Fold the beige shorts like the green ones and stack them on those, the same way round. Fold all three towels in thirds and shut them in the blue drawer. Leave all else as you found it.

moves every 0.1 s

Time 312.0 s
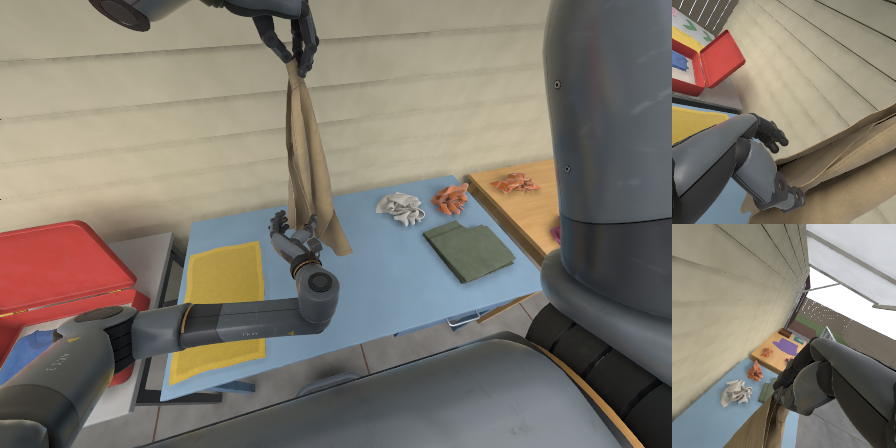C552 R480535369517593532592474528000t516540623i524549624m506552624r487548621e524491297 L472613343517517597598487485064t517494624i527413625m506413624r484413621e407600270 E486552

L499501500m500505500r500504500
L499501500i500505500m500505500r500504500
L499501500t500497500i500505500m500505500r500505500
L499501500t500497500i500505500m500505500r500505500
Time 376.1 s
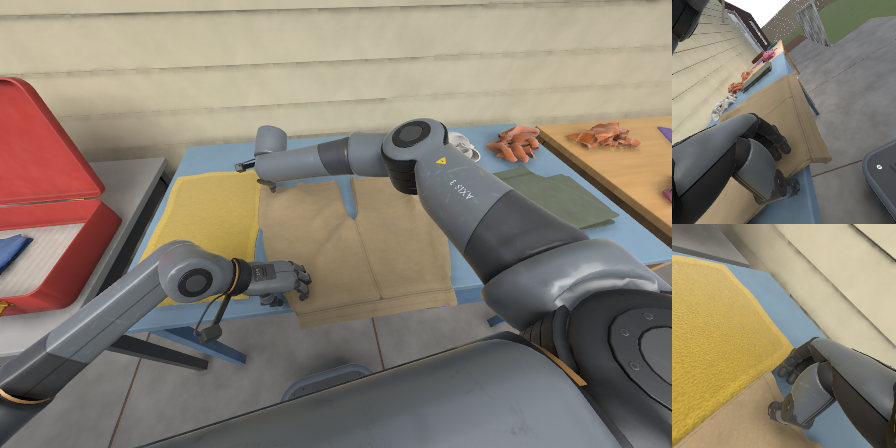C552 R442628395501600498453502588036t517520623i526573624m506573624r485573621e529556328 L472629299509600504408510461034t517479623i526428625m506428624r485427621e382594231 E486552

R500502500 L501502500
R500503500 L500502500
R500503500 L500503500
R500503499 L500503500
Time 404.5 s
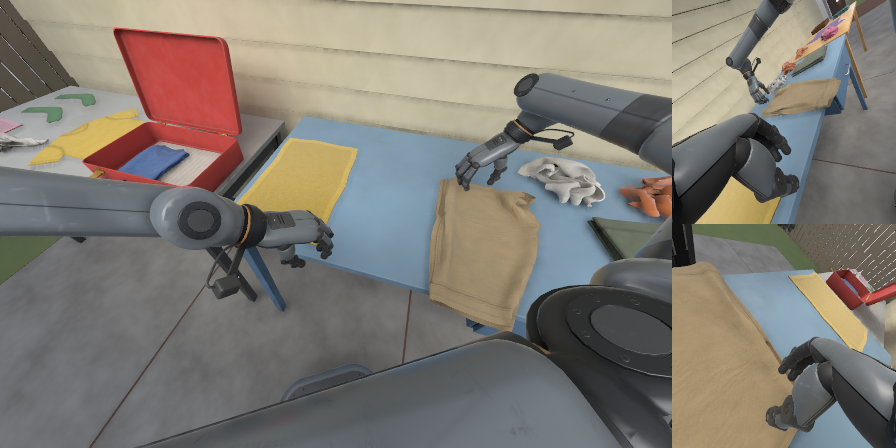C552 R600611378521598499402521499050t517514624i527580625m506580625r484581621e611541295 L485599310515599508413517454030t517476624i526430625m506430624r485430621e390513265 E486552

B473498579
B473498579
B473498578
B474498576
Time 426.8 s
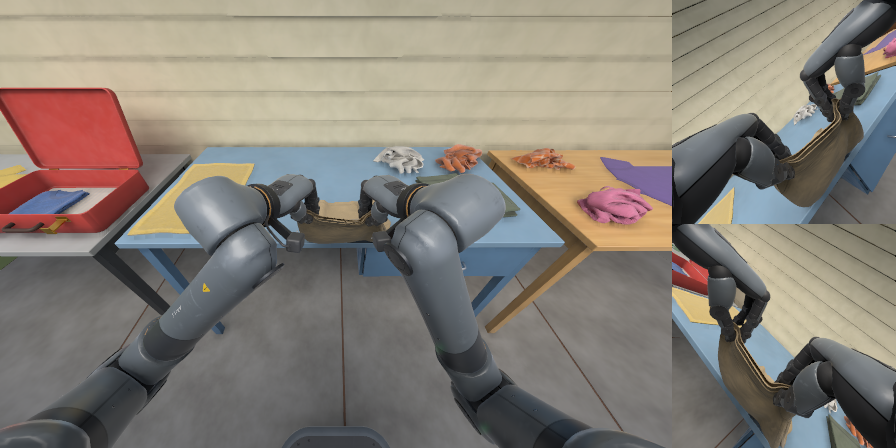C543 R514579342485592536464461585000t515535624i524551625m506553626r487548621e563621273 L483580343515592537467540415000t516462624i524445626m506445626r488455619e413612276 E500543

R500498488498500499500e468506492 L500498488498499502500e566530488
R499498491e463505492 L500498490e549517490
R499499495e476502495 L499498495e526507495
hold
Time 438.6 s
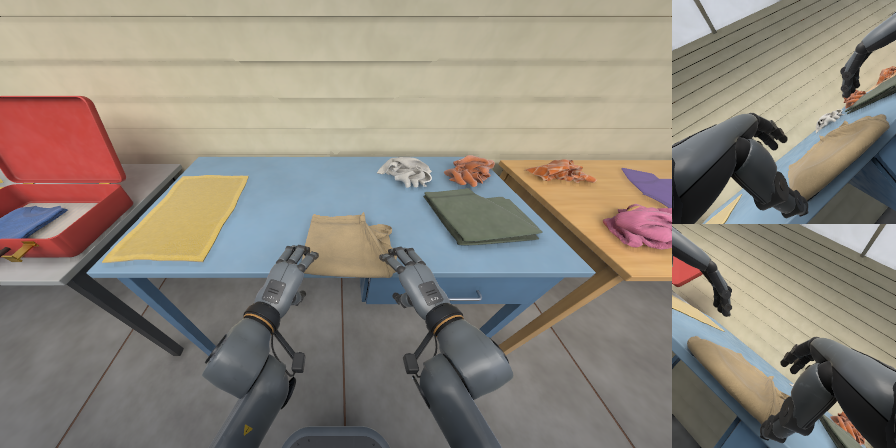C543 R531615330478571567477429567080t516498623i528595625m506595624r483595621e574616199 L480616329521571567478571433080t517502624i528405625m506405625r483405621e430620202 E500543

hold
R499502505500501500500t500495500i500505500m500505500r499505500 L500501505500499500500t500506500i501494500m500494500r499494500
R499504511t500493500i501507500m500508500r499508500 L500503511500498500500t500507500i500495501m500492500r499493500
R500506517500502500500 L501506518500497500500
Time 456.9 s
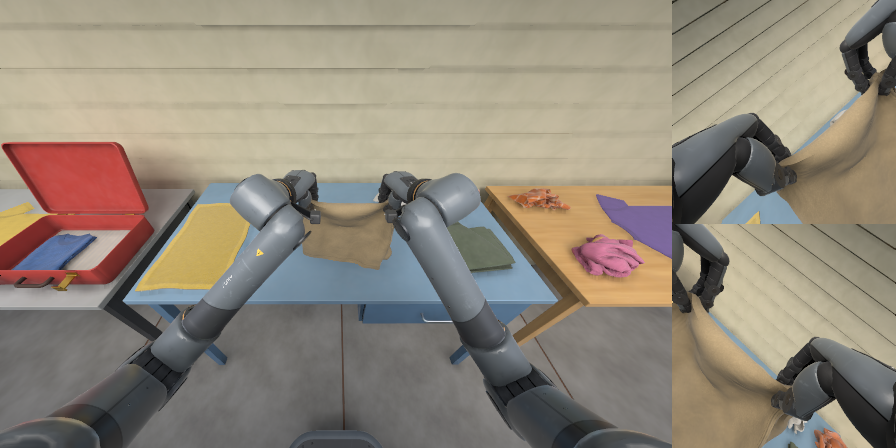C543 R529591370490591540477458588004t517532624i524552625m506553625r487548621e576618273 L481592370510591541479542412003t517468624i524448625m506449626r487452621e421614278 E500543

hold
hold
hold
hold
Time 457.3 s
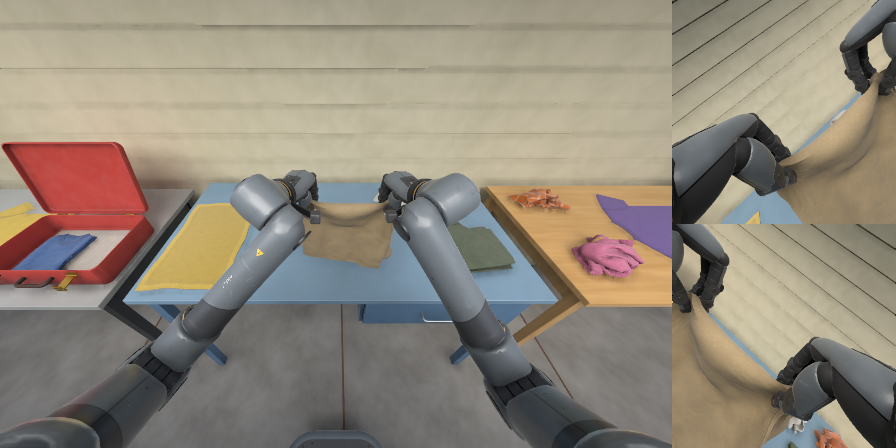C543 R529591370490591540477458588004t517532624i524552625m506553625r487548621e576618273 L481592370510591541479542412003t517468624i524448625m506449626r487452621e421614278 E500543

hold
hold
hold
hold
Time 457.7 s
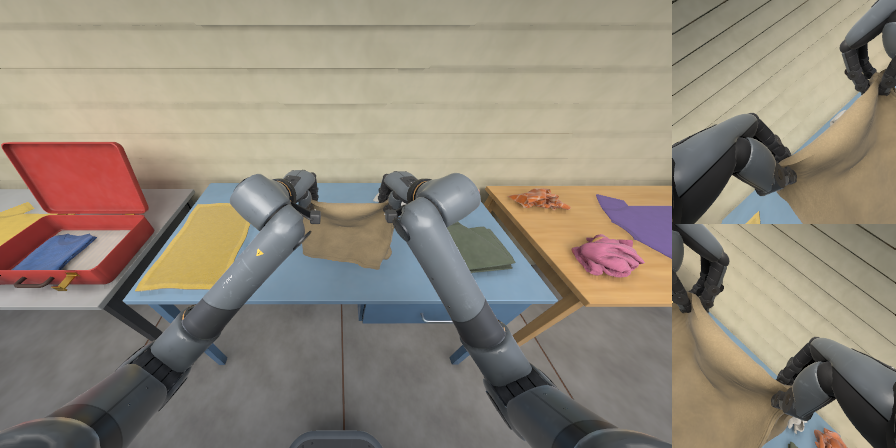C543 R529591370490591540477458588004t517532624i524552625m506553625r487548621e576618273 L481592370510591541479542412003t517468624i524448625m506449626r487452621e421614278 E500543

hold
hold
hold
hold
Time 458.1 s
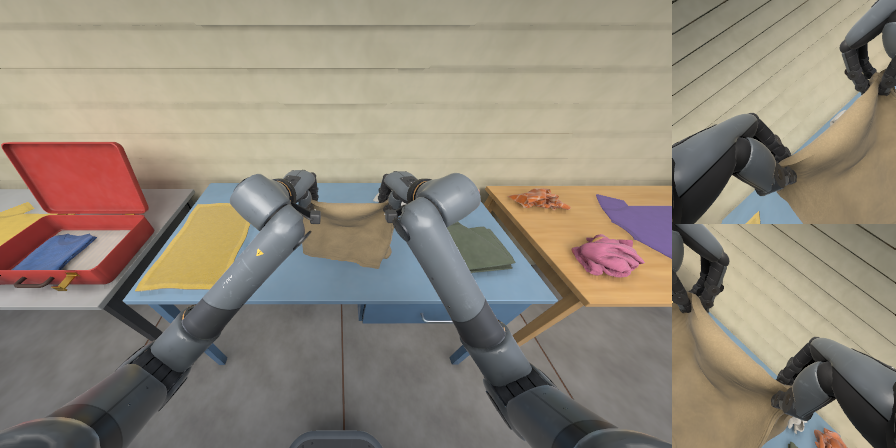C543 R529591370490591540477458588004t517532624i524552625m506553625r487548621e576618273 L481592370510591541479542412003t517468624i524448625m506449626r487452621e421614278 E500543

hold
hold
B500500498
B500500493
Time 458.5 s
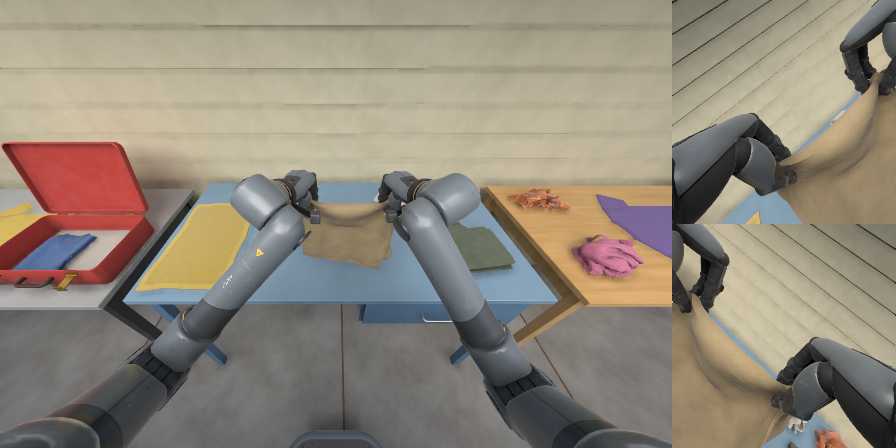C543 R529591370490591540477458588004t517532624i524552625m506553625r487548621e576618273 L481592370510591541479542412003t517468624i524448625m506449626r487452621e421614278 E500543

B500500486
B500500477
R502499499 B500500470
L502499500 B500500463
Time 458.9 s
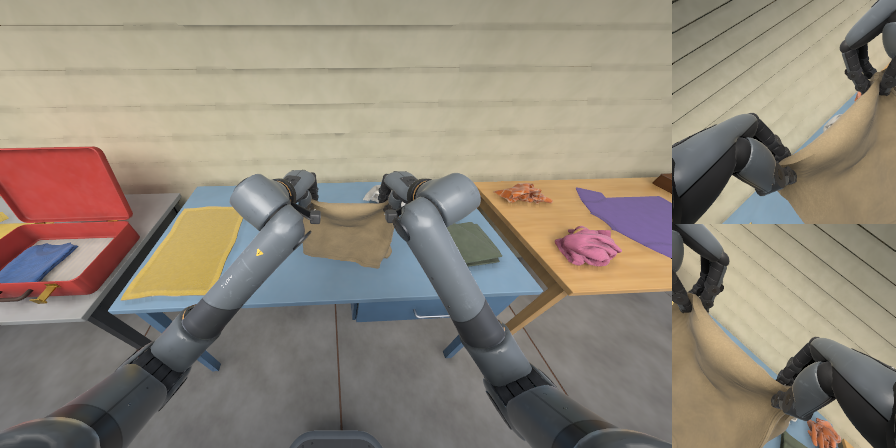C543 R529591370490591540477458588004t517532624i524552625m506553625r487548621e576618273 L481592370510591541479542412003t517468624i524448625m506449626r487452621e421614278 E500543

B500500457
Rt504532487 B500500450
R501499499 B500500445
L501499499 B500500440
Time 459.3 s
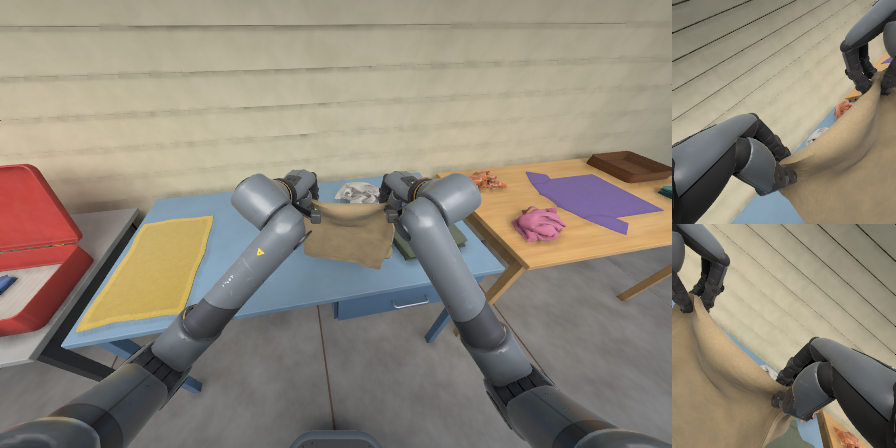C543 R530591370490591540477458588004t517532624i524552625m506553625r487548621e576618273 L481592370510591541479542412003t517468624i524448625m506449626r487452621e421614278 E500543

B500500435
Ri499482492 B500500430
B500500426
R501499499m500489495 B500500422
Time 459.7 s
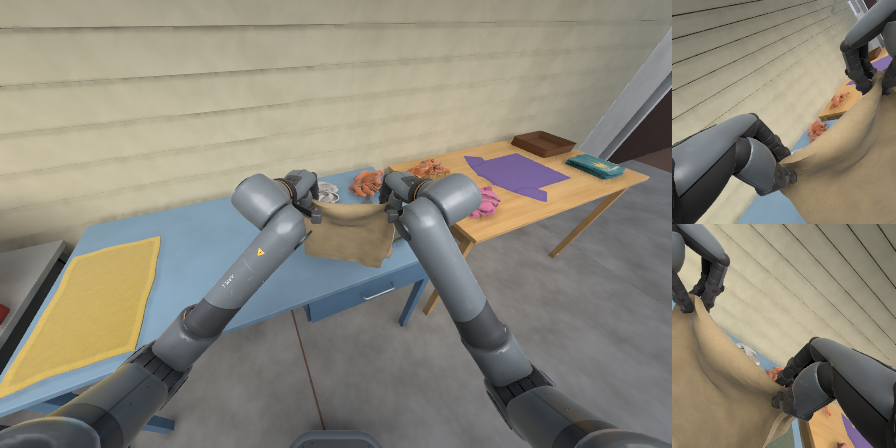C543 R530591370490591540477459588004t516532624i524552625m506553625r487548621e576618273 L481592370510591541479542412003t517468624i524448625m506449626r487452621e421614278 E500543

L501499499 B500500420
Rt505533487 B500500417
B500500416
B500500415
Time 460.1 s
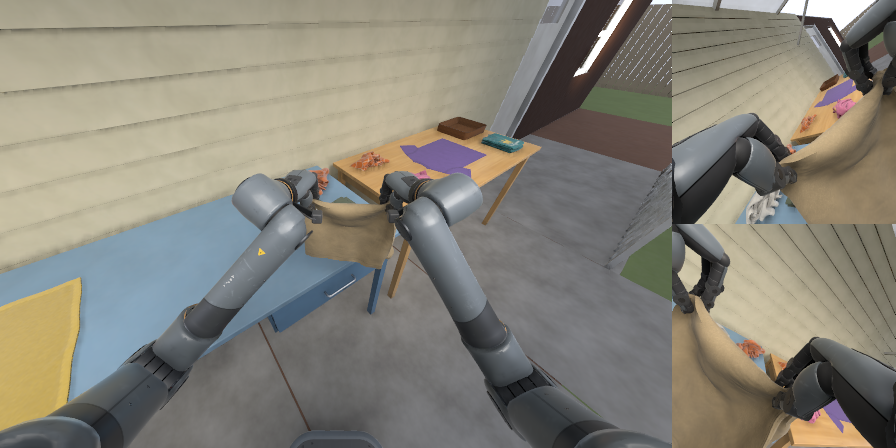C543 R530591370490591540477459588004t515531624i524551625m506553625r487548621e576618273 L481592370510591541479542412003t518468624i524448625m506449626r487452621e421614278 E500543

B500500415
B500500416
B500500418
B500500420
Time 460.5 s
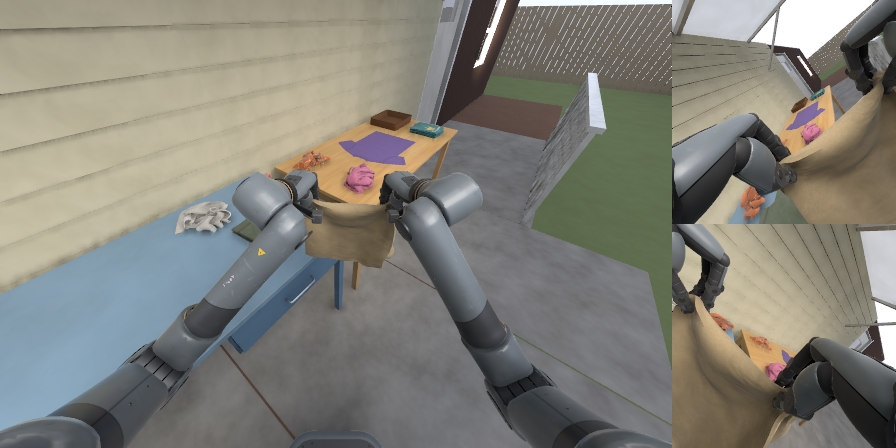C543 R530591370489591540477459588004t514531624i524551625m506553625r487548621e576618273 L481592370510591541479542412003t518468624i524448625m506449626r487452621e421614278 E500543

B500500422
B500500425
B500500429
B500500433
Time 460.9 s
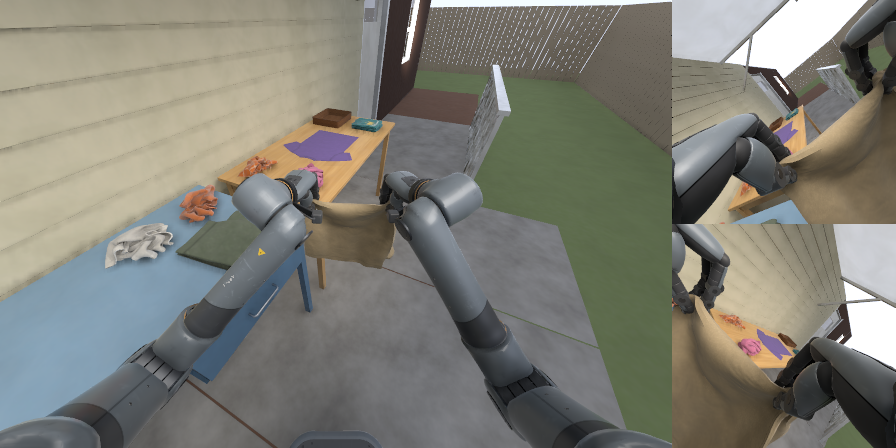C543 R530591370489591540477458588004t514531624i524551625m506553625r487549621e576618273 L481592370510591541479542412003t518468624i524448625m506449626r487452621e421614278 E500543

B500500438
Rm500488495 B500500445
R499499500 L499499499 B500500451
L498499499 B500500458
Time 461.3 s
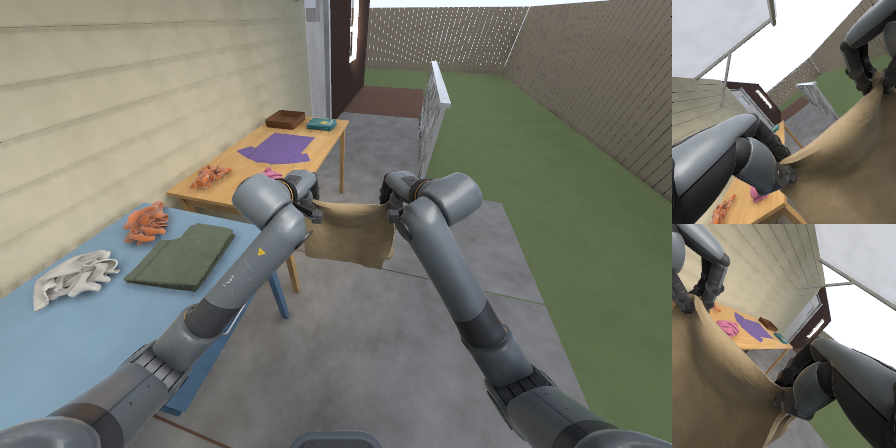C543 R530591370489591540477458588004t514531624i524551625m506553626r487549622e576618273 L481592370510591541479542412003t518468624i524448625m506449626r487452621e421614278 E500543

Rt507534486i499483492m500488494 B500500464
R499500499 B500500471
B500500477
L499500499 B500500485
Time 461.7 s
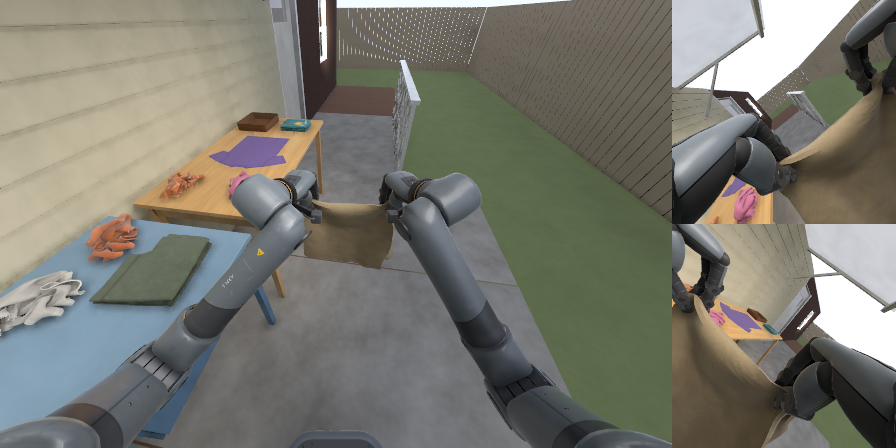C543 R530591370489591540477458588004t513531624i524551625m506553626r487549622e576618273 L481592370510591541479542412003t518468624i524448626m506449626r487452621e421614278 E500543

R498499500 L498500499 B500500493
R498499500 B502500499
B508500500
B516500500
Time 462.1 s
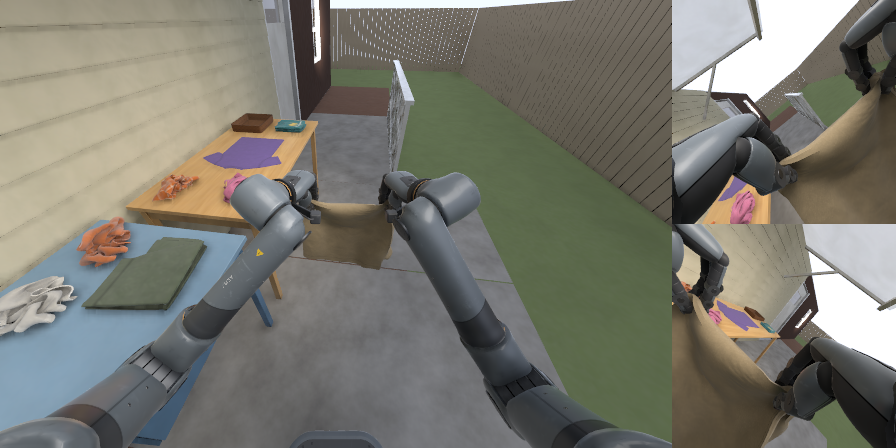C543 R529591370489591540477458588004t513531624i524551625m506553626r487549622e576618274 L481592370510591541479543412003t518468624i524448626m506449626r487452621e421614279 E500543

B524500501
B531500501
L500501503 B539500500
B546500500
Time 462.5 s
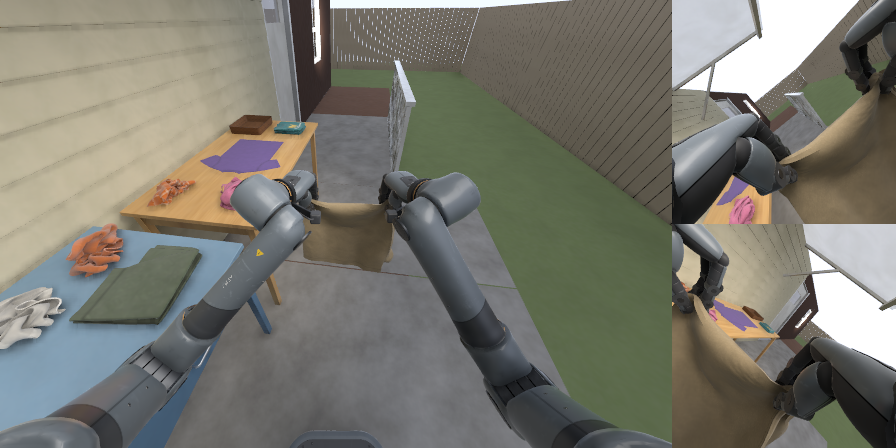C543 R529591370490591540477458588004t513531624i524551625m506553626r487549622e576618274 L481592370510591541479542412003t518468624i524448626m506449626r487452621e420614278 E500543

B551500500
B556500500
B561500500
B565500500
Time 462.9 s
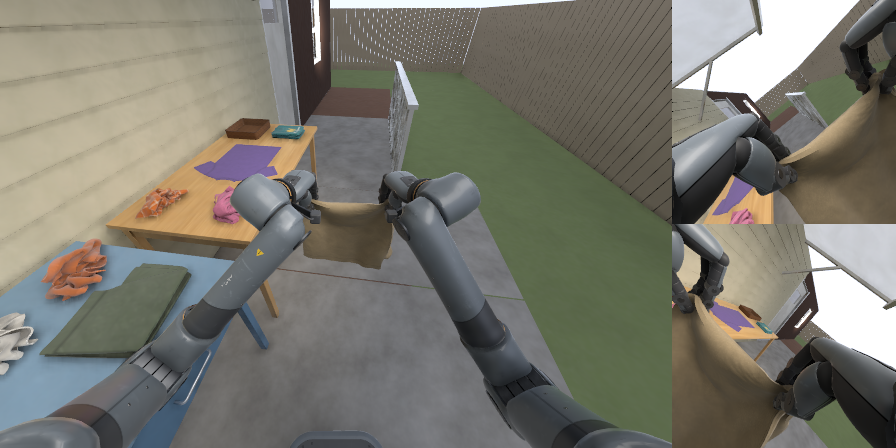C543 R529591370490591540477458588004t513531624i524551625m506553626r487549622e576618274 L481592370510591541479542412003t518468624i524448626m506449626r487452621e421614278 E500543

B567500500
B568500499
B570500499
B569500500
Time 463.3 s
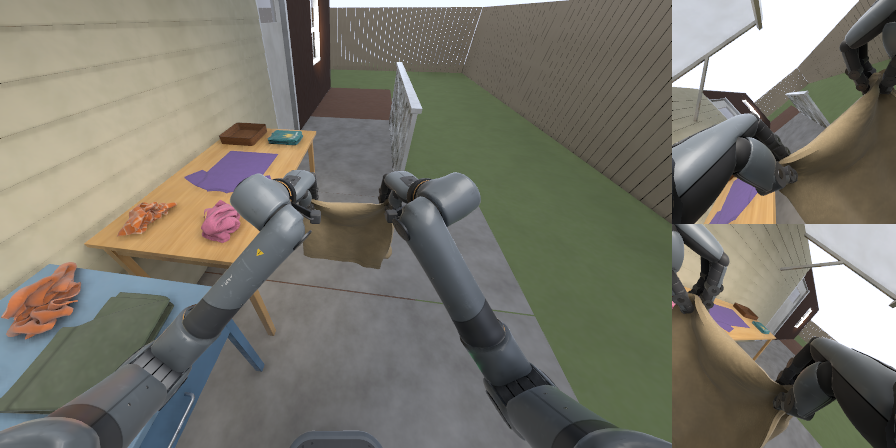C543 R529591370490591540477458588004t513531624i524551625m506553626r487549622e576618273 L481592370510591541479542412003t518468624i524448626m506449626r487452621e421614278 E500543

B568500500
B567500500
B563500500
B559500500
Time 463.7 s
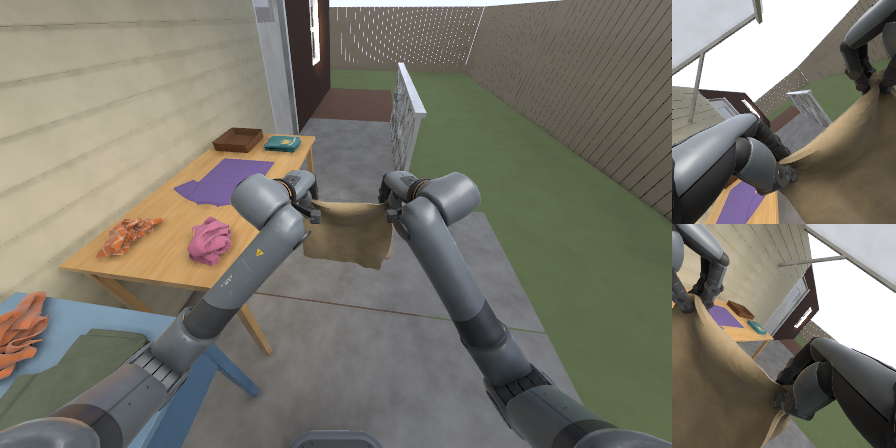C543 R529592370490591540477459588004t513531624i524551625m506553626r487549622e576618272 L481593369510591541479542412003t518468624i524448626m506449626r487452621e421614277 E500543

B556500500
B550500500
B543500500
B537500499
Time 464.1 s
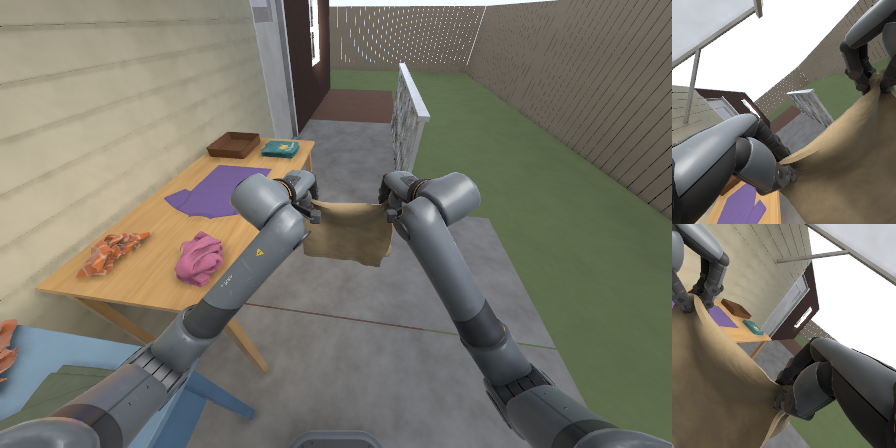C543 R529592370490591540477459588004t513531624i524551625m506553626r487549622e576618272 L481593369510591541479542412003t518468624i524448626m506449626r487452621e421614277 E500543

B530500499
B522500500
B515500500
hold
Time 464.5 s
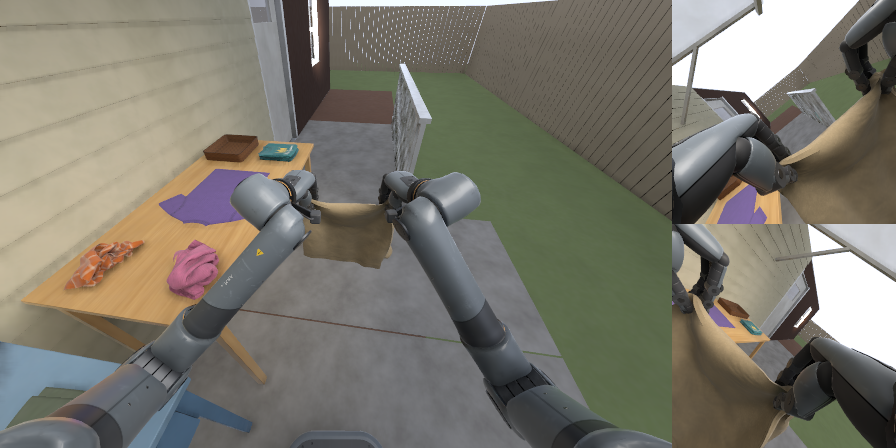C543 R529592370490591540477459588004t513531624i524551625m506553626r487549622e576618272 L481593369510591541479542412003t518468624i524448626m506449626r487452621e421614277 E500543

B501500503
B499500509
B500500517
B500500524
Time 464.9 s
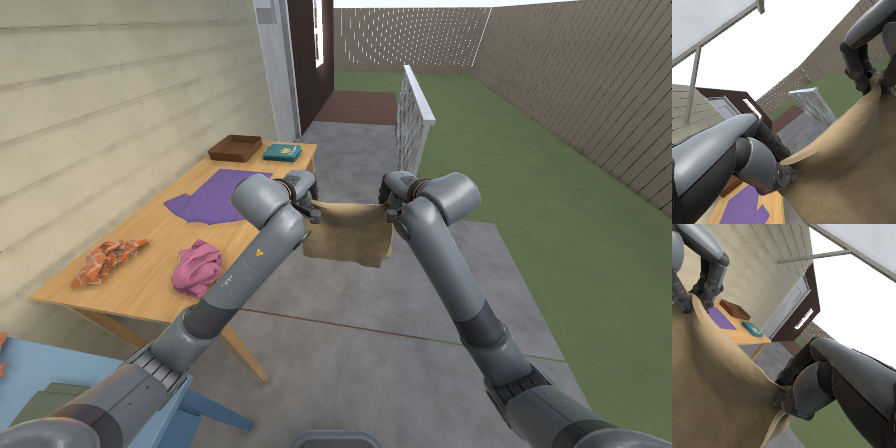C543 R529591370489591540477458588004t513531624i524551625m506553626r487549622e575618274 L481592370510591541479542412003t518468624i524448626m506449626r487452621e420614279 E500543

B500500531
R498500501 L498500500 B500500538
B500500544
B500500549
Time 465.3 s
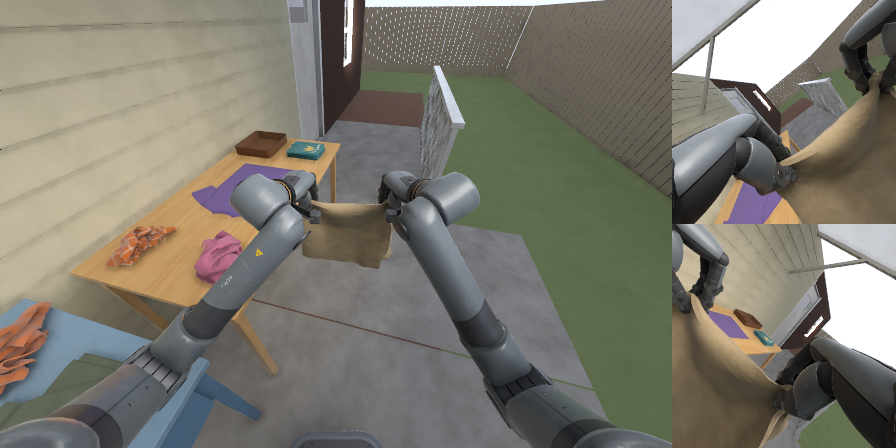C543 R529591370489591540477458588004t514531624i524551625m506553626r487549622e575618273 L480593369510591541479542412003t518468624i524448626m506449626r487452621e420614277 E500543

L499499499 B500500555
B500500560
B500500565
R499499499 L499499499500499500500 B500500570
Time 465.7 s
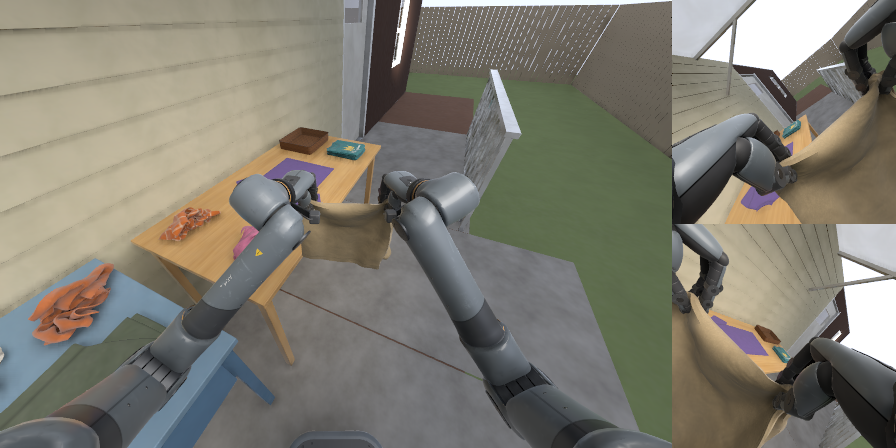C543 R529591370489591540477458588004t514531624i524551625m506553626r487549622e575618273 L480593369510591541479542412003t518468624i524448625m506449626r487452621e420614277 E500543

B500500574
L499499499 B500500577
B500500579
B500500582
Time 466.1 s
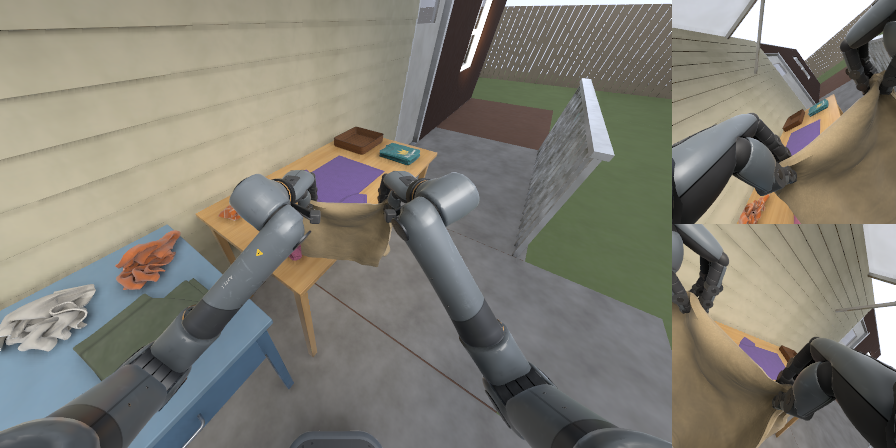C543 R529591370490591540477459588004t515531624i524551625m506553626r487549621e575618273 L480592369510591541480542412003t517468624i524448625m506449626r487452621e421614278 E500543

B500500583
B500500584
R499499499 B500500585
B500500586
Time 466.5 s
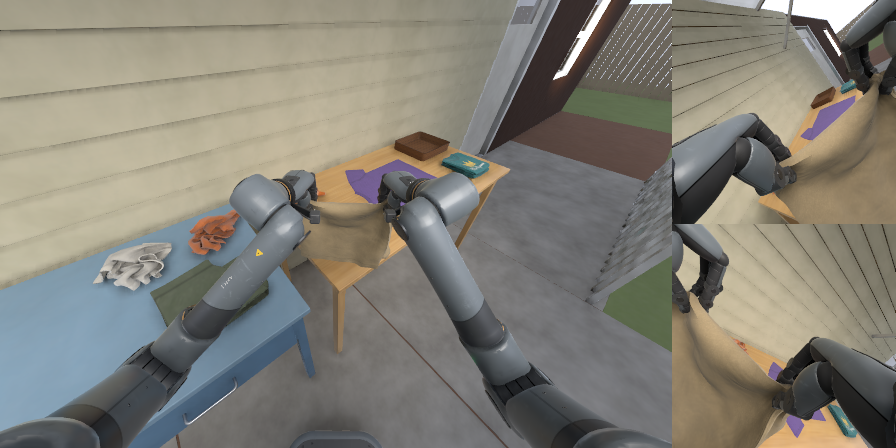C543 R529591370490591540477459588004t515531624i524551625m506553626r487548621e575618273 L480593369510591541480542412003t517468624i524448625m506449626r487452621e421614278 E500543

B500500584
B500500582
B500500579
R501499499 B500500578
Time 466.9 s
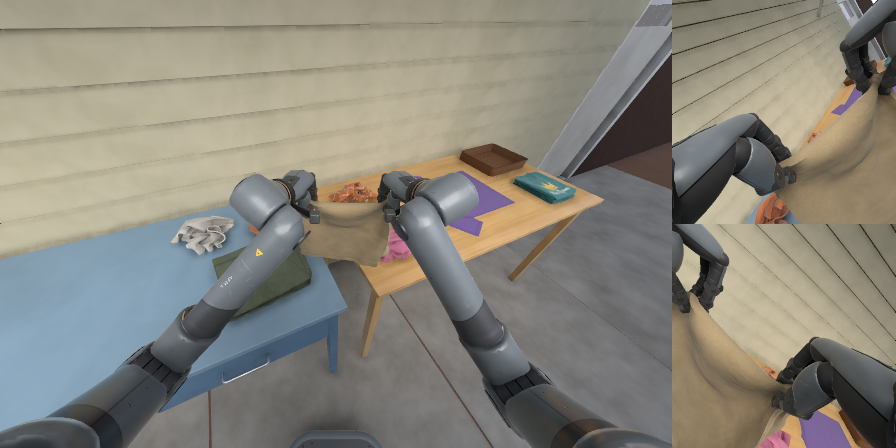C543 R529591370490591540477459588004t516531624i524551625m506553626r487548621e575618273 L480593369510591541480542412003t516467624i524448625m506449626r487452621e421614278 E500543

B500500574
B500500569
B500500565
B500500561
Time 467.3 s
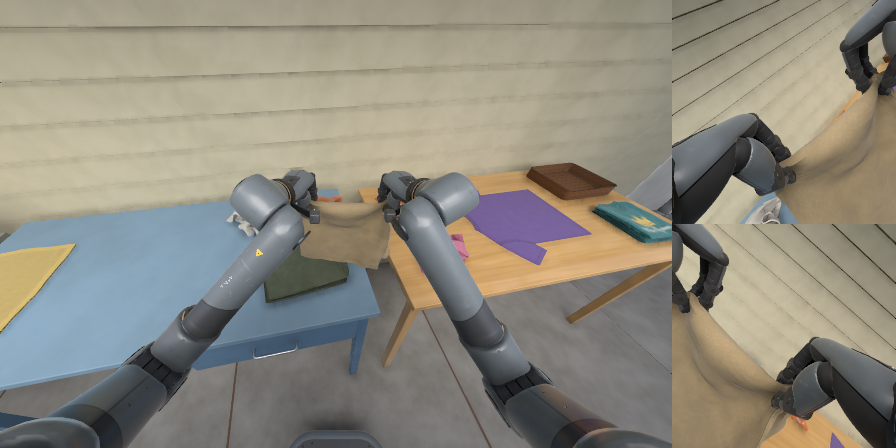C543 R529591370490591540477459588004t516531624i524551625m506553626r487548621e575618273 L480593369510591541480542412003t516467624i524448625m506448626r487452621e421614278 E500543

R501499499 B500500555
B500500548
R502500499 L501499499 B500500542
R502500499 B500500536
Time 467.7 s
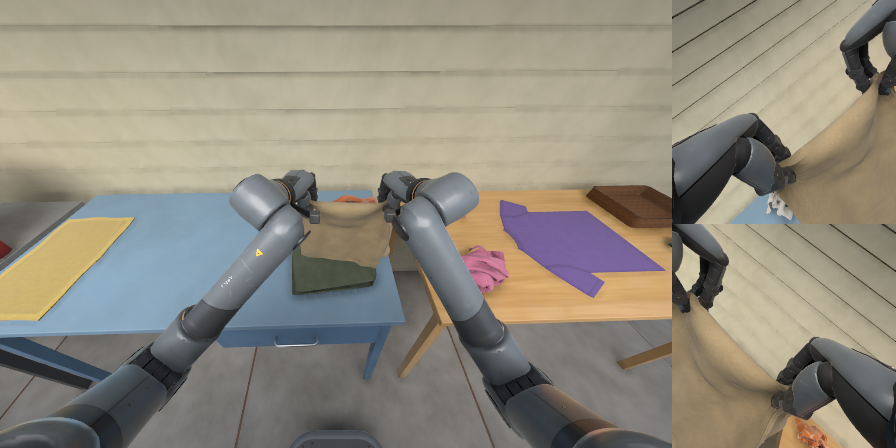C543 R529591370490591540477459588004t517531624i524552625m506553626r487548621e576618273 L480593369510591541480542412003t516467624i524448625m506448626r487452621e421614278 E500543

B500500530
L501499500 B500500523
B500500516
R502499499 L501499500500501501500 B500500509
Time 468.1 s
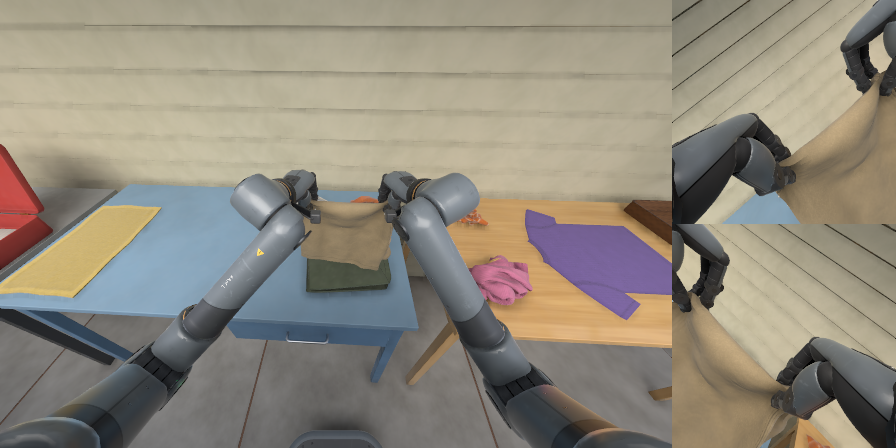C543 R529591370490591540477459588004t517531624i524552625m506553626r487548621e576618273 L480592370510591541480542412003t516467624i524448625m506448626r487452621e421614278 E500543

hold
L501499499500500500500
hold
hold
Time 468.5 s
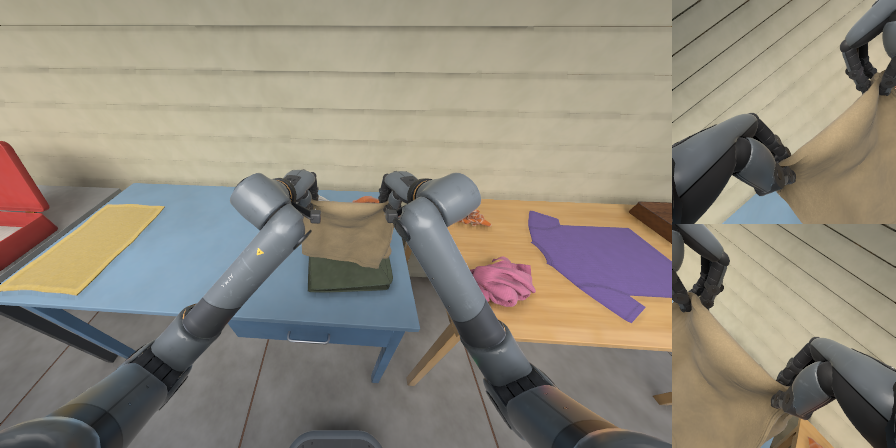C543 R529591370490591540477458588004t517531624i524552625m506553626r487548621e576618273 L481592370510591541479542412003t516467624i524448625m506448626r487452621e421614278 E500543

hold
hold
hold
hold
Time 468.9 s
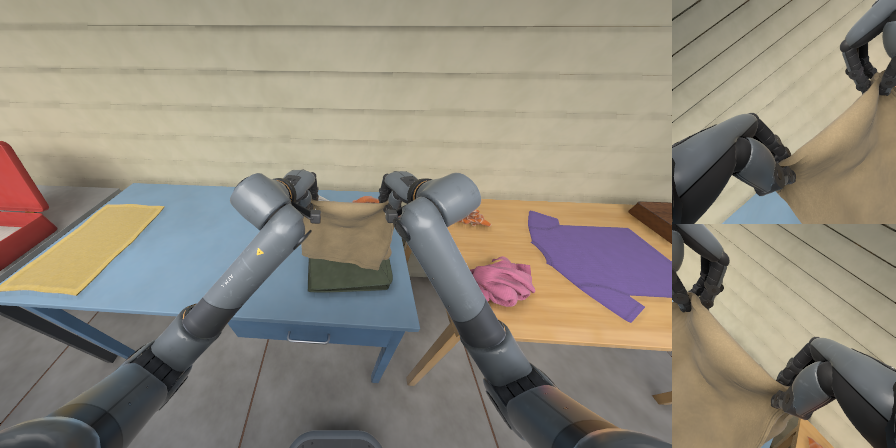C543 R529591370490591540477459588004t517531624i524552625m506553626r487548621e576618273 L481592370510591541479542412003t516467624i524448625m506448626r487452621e421614278 E500543

hold
hold
hold
hold
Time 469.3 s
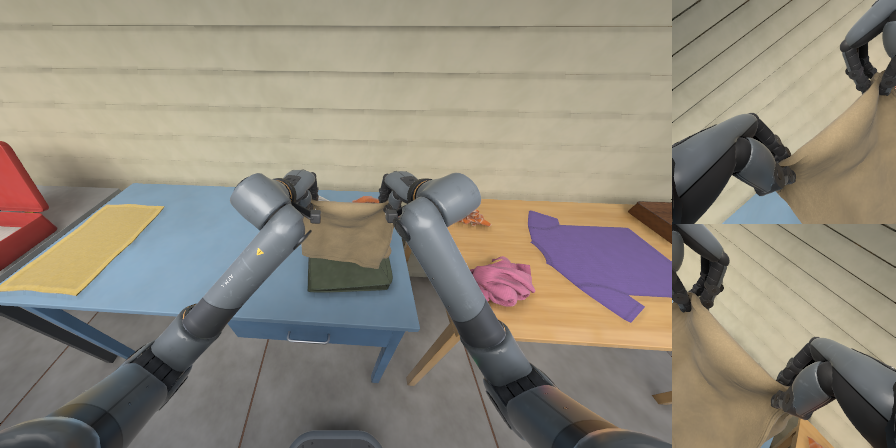C543 R529591370490591540477458588004t517531624i524552625m506553626r487548621e576618273 L481592370510591541479542412003t516467624i524448625m506448626r487452621e421614278 E500543

hold
hold
hold
hold
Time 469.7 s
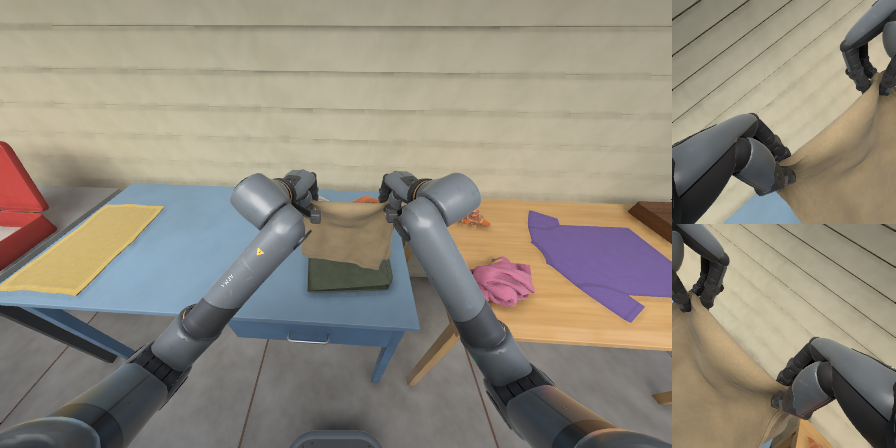C543 R529591370490591540477458588004t517531624i524552625m506553626r487548621e576618273 L481592370510591541479542412003t516467624i524448625m506448626r487452621e421614278 E500543

R499500506 L499500505
R499500514501499500500 L499500512501499500500
R500502524501498500500 L500501520501498500500
R500503530501498501500 L500502525501498500500
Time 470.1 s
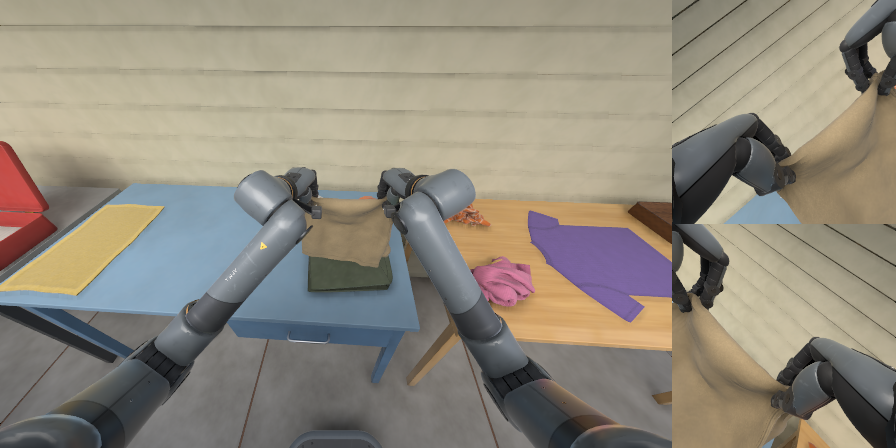C543 R529592376489591541476458587004t517532624i524552625m506553626r487548621e575617276 L480593375509590542480543412003t516467624i524448625m506448626r487452621e422613281 E500543

R501504532502498501500 L501503527502498500500
R500504532502497500500 L500504527502498499500
R499505531502497500500 L499505527502497499500
R499506530502498501500 L499506527502497500500
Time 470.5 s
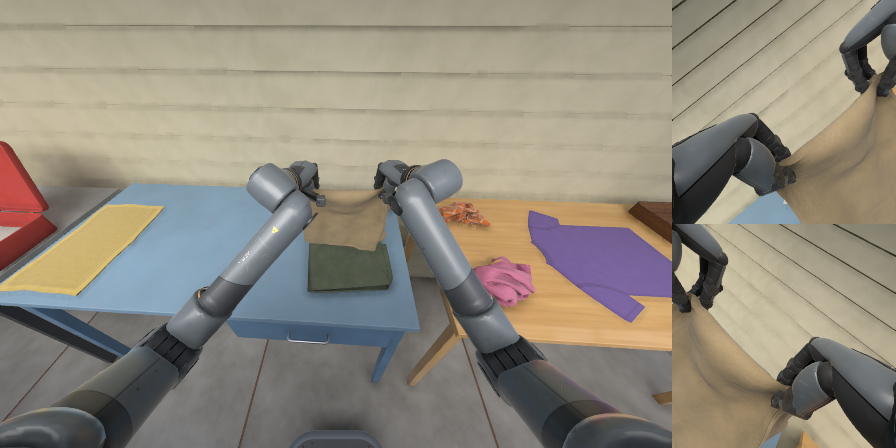C543 R529594390487590542473456586004t517532624i524552625m506553626r487548621e574613283 L480595387509590544484544412003t516467624i524448625m506448626r487452621e425611285 E500543

R499508531502498501500 L499507528502498500500
R499508531502498500500 L499507528502498500500
R498508531502498500500 L499508528502498499500
R498509530502498500500 L499509528502498499500
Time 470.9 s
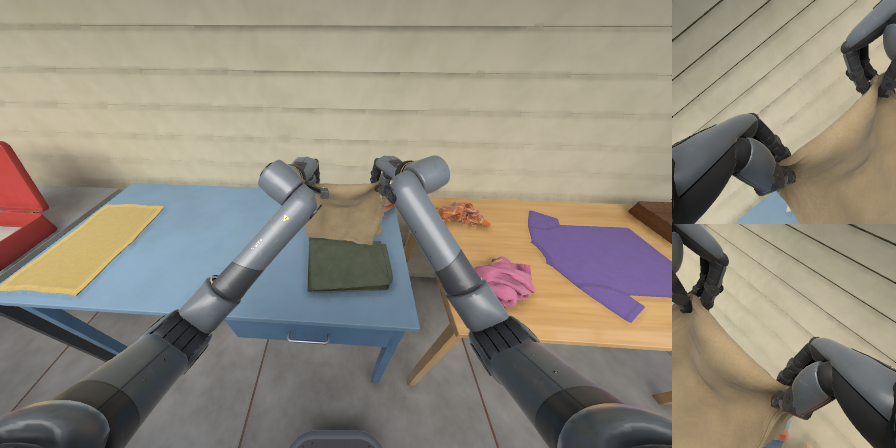C543 R528597404485589543471454584004t517532624i524552625m506553626r487548621e571608289 L480599399507589546486546412003t516467624i524448625m506448626r487452621e428608289 E500543

R498510529502499500500 L498510528
R498512529502499501500 L498511528502499500500m500513493
R497514528502500501500 L497513528
R497516527502500500500 L497515527502500500500
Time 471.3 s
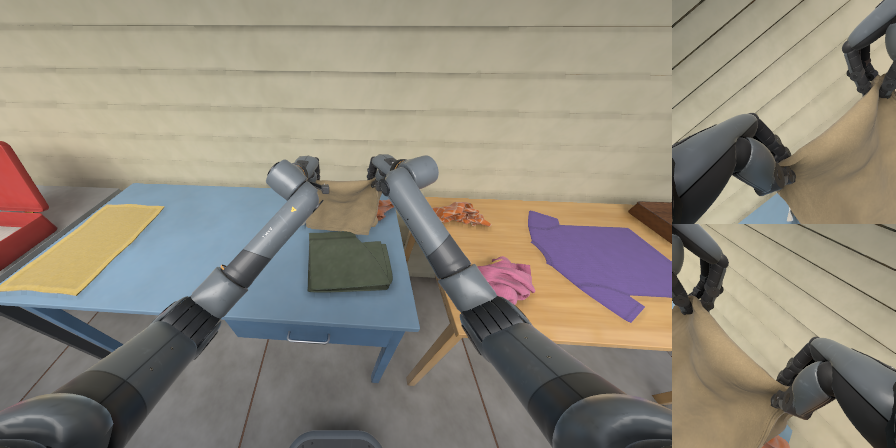C543 R527603417483588545470452583004t517532624i524552625m506553626r487548621e567603295 L479604412507588547488548413003t515467624i524448625m506448626r487452621e432604294 E500543

R497517526502500500500 L497516527
R497517524502500500500 L497516525502500499500
R497514519502500500500 L498513520
R499509514 L498510514
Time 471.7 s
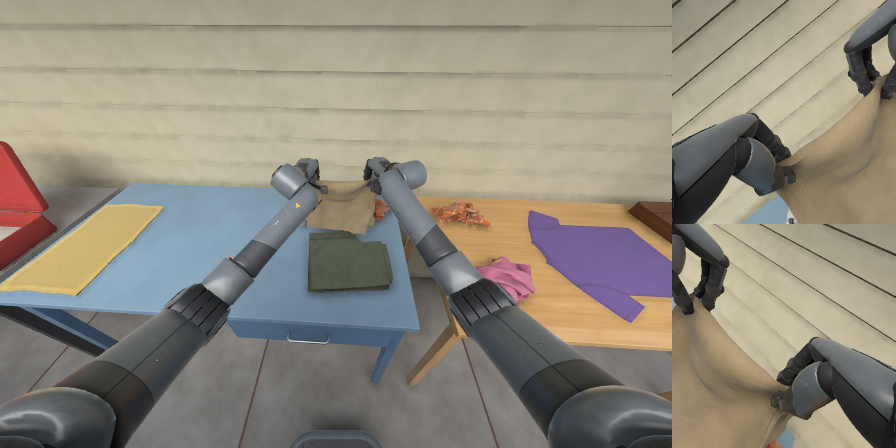C543 R526610427483587546470451582004t517532624i524552625m506553626r487548621e562598300 L477611423507587549488549414003t515467624i524448625m506448626r487452621e436600298 E500543

R499504506 L499504507
L500501501501500500500
R500499499 L500498498
hold
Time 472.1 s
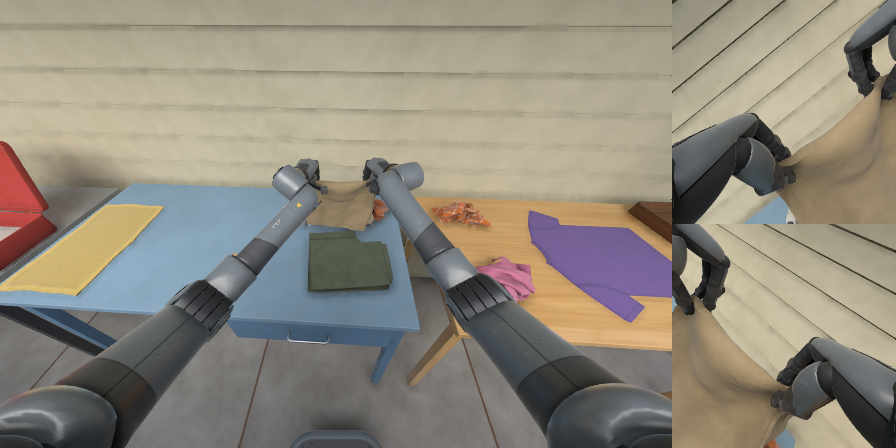C543 R525611429483587547470450582004t517532624i524552625m506553626r487548621e561596302 L477612425507587549487550414003t515467624i524448625m506448627r487452621e437599299 E500543

hold
hold
hold
hold
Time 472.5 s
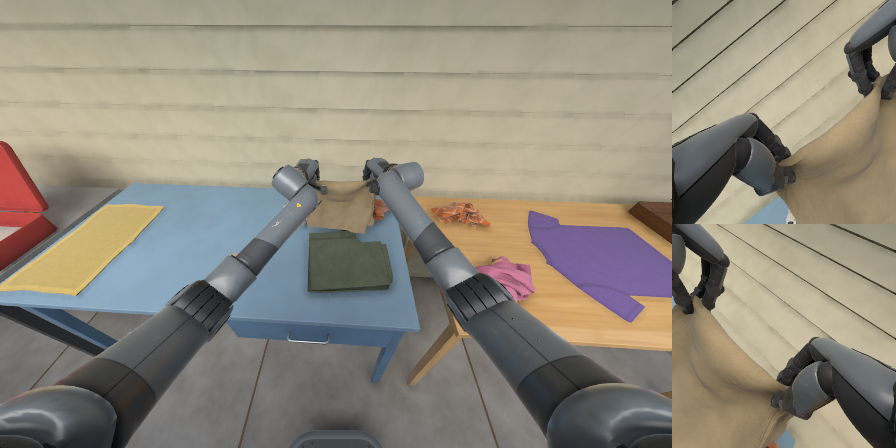C543 R525611430483587547471450582004t517532624i524552625m506553626r487548621e561596302 L477612424507587549488550414003t515467624i524448625m506448627r487452621e437599299 E500543

R499498499 L499498499
hold
hold
hold
